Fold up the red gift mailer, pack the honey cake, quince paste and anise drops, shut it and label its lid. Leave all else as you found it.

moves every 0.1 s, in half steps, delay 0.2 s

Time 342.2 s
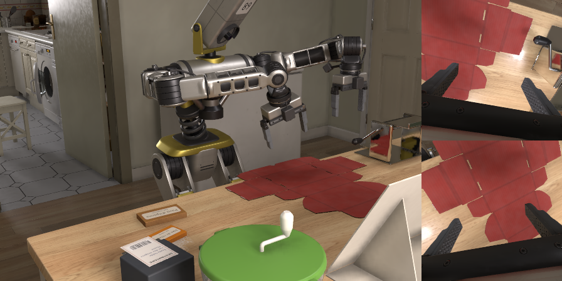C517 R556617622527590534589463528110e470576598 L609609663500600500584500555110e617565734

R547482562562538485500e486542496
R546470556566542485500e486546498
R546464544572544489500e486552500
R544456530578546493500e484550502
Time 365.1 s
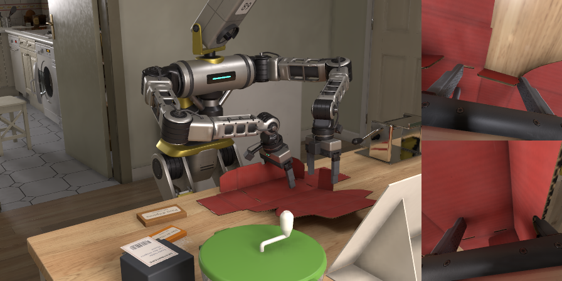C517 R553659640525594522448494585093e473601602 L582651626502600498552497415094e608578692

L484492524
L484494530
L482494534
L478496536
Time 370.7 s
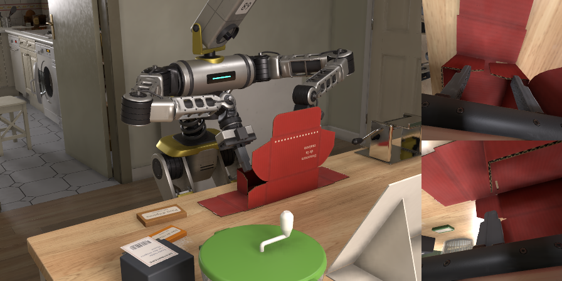C517 R522636606534578447585499553000e443586596 L570643640501600497552497415070e611573698

R488490470482500490500
R498500488494500496500
hold
hold
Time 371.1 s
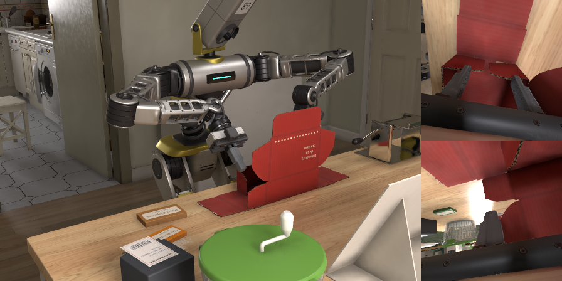C517 R519634599540567437584500554000e436586598 L570643640501600497552497415070e611573698

R502502498
hold
hold
R504504496
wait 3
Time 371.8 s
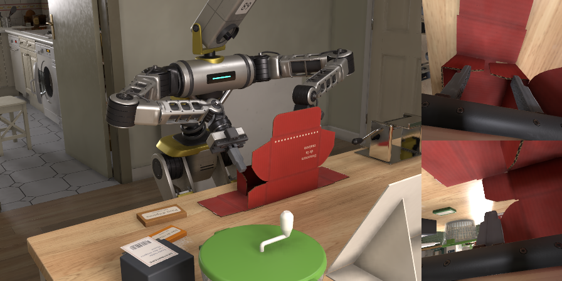C517 R519634599540567437585500553000e436587597 L570643640501600497552497415070e611573698

R512516482498498500500e504500500
R524528464498498498500e504506500
R530534454498496496500e504512502
R530538454496496498500e506514500
R530538458
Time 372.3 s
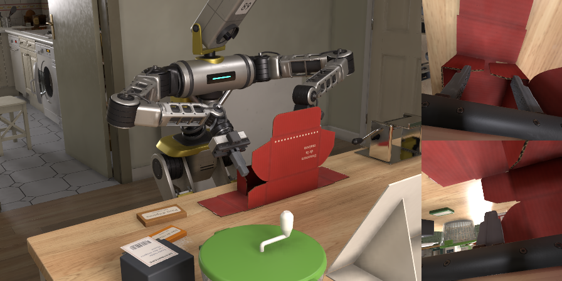C517 R522638594541566437584500554000e437588597 L570643640501600497552497415070e611573698

R524540470
R508538498504500500500
R490538528508500504500
R484542556514498510500
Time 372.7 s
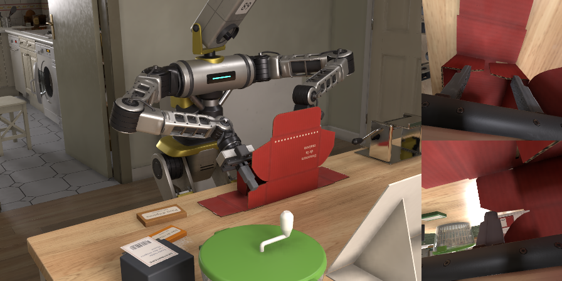C517 R528644587543564436583500555000e439591597 L570643640501600497552497415071e611573698

R491544572520498514500e526510498
R505544578520498514500
R523526566512498510500
R533512558508500506500
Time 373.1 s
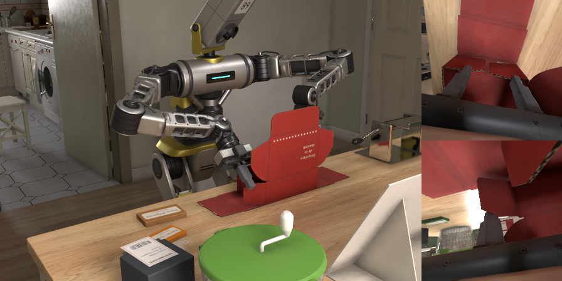C517 R525649598539571441583500555000e443593597 L570643640501600498552498414070e611573698

R542506548
R554502526e566504503
R552498508504498502500
R516484512510498506500
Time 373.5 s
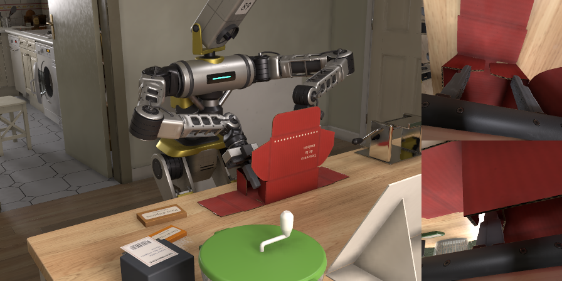C517 R533650610537574444583500555000e458596598 L570643640501600498552498414070e611573698

R476468524516500510500
R452460512524500514500
R444460494530500516500
R438462481532500516500
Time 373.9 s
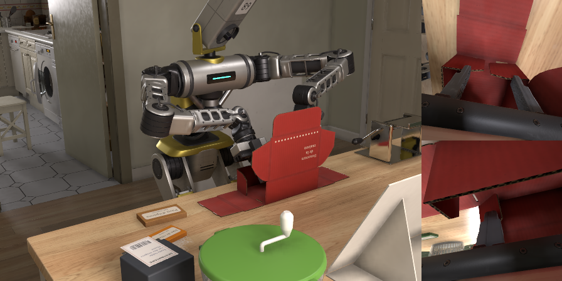C517 R533646613533581451583499556000e456592597 L570643640501600497552497414070e611573698

R436472473530498516500
R430494463528498516500
R424514455526500516500e412490517
R418528451526500516500e418494523 L498534504
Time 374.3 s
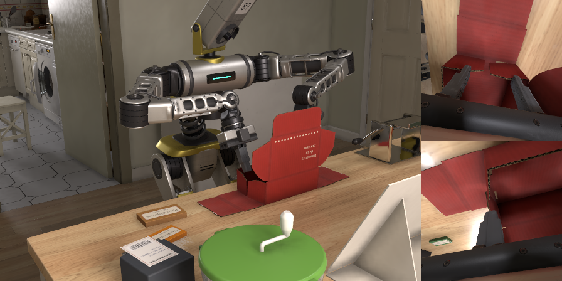C517 R519638609524593471583496556000e437586597 L570643640501600497552497414070e611573698

R418534451524498516500e424500525 L494534500506500502505
R418536451524498516500e436502525 L490534498
R420536451522500514500e446502524 L488536498508500504506
R430530459520500512500
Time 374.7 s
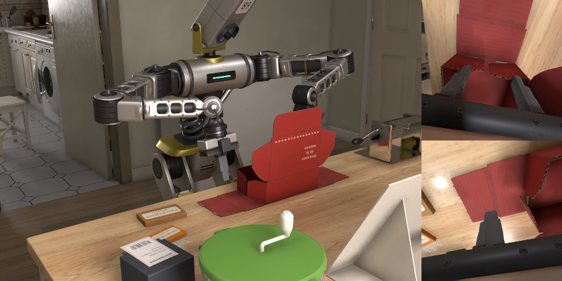C517 R501644599513599489583495556000e421585602 L569643639502600497552496415074e610573697

R446524468516498512500
R470514480
hold
hold
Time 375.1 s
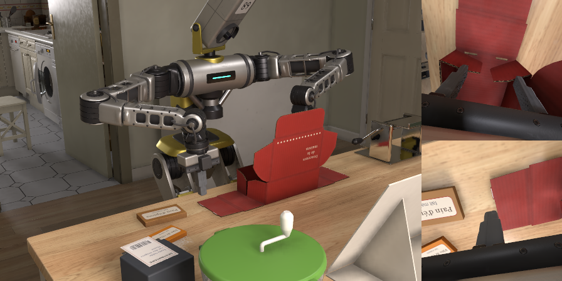C517 R487649591505600503583494556000e415586605 L568643638501600497552497414080e610573696

hold
R504524500
R504544500
R504554502
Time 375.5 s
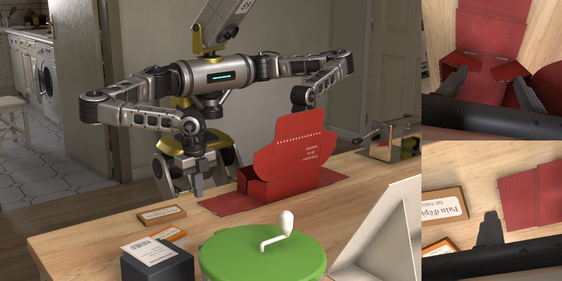C517 R487650591505600503583495556000e415586605 L568643638501600497552497414080e610573696

R508552502
R512534504
R514512506
R516502508
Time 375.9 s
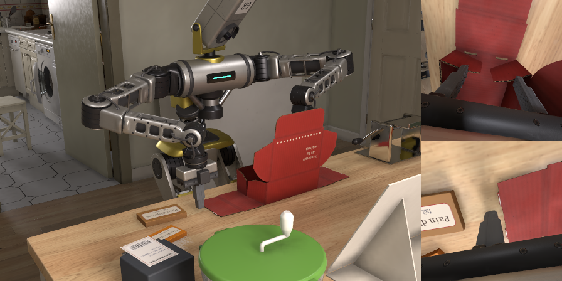C517 R488661592504600503583495556000e417590605 L568643638501600497552497414080e610573696

R516500508502500498500
R512488506508500490500
R510476506516500478500
R512472506520500472500
